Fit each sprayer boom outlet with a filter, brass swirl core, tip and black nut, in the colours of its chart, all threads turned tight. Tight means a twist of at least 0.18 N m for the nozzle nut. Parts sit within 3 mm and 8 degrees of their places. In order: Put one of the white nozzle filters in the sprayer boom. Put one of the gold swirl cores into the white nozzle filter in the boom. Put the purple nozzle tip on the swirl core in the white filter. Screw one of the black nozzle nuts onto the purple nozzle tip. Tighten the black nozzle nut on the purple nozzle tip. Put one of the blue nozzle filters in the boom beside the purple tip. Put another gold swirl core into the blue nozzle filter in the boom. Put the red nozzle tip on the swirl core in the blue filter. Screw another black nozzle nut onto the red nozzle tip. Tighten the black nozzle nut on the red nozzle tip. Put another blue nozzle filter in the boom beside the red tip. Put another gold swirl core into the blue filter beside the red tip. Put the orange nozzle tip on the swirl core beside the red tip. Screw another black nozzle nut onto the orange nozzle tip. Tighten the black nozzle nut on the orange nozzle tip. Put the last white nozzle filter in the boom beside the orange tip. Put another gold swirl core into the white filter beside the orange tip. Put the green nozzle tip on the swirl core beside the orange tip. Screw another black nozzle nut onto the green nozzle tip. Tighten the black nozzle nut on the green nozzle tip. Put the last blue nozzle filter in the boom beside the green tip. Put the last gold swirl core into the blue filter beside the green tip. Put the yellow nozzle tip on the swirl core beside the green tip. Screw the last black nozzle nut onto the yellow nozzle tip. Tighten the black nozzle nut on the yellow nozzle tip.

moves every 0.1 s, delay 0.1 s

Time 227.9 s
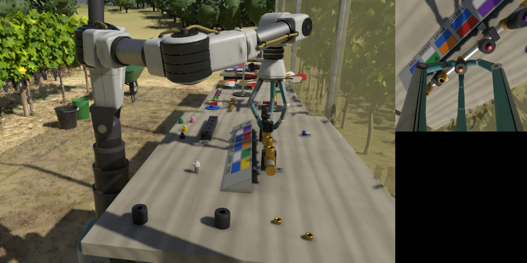C518 R555572483500600500600500508027t500479699i517509699m483511699e494514420

R499498501500571500500
R499498501500572500500t500522492i471483487
R499498501500572500500
R499498501500572500500e499499499
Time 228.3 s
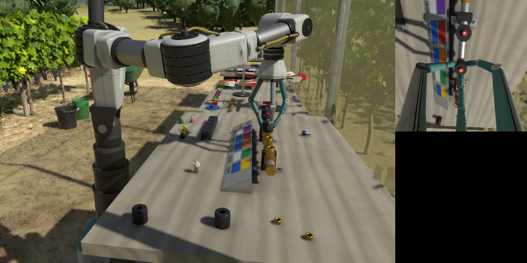C518 R555572483500600500582500443025t500480698i516509699m484510699e494515420

R499498501500572499500
R499498501500572499500
R499498502500572500500
R499498502500572500500
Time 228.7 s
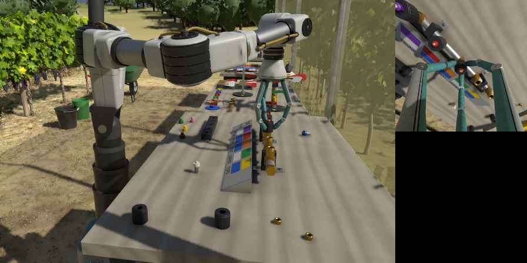C518 R555572483500600500505500400025t500480698i516509699m484510699e494515420

R499498502500572500500
R499498501500572500500
R499498501500571499500
R500498501500571499500m528480487
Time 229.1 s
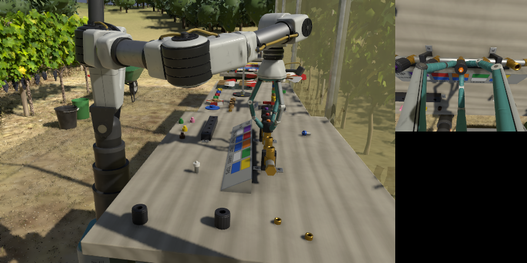C518 R555572483500600500439500421025t500481698i516510699m484510699e494516421

R500498501500572500500e499500499
R500498501500572500500
R500498501500572500500
R500498501500572499500
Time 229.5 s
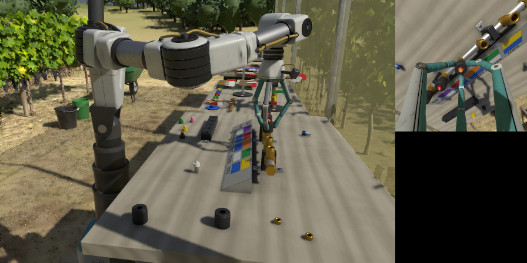C518 R555572483500600500401500489025t500481698i516510699m484511699e494516421

R500498501500572499500
R500498501500572500500
R500498501500572500500
R500498501500572500500
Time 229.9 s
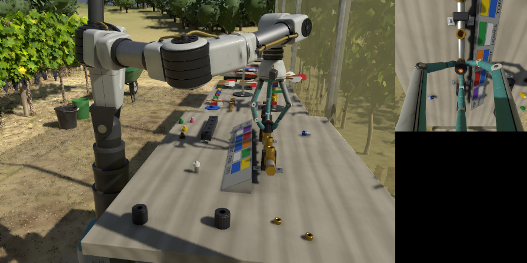C518 R555572483500600500430500571025t500481698i516510699m484510699e494517421

R500498501499572500500t500521493m527479487e500501500
R499498501499572500500
R499498501499572500500
R499498500500568499500
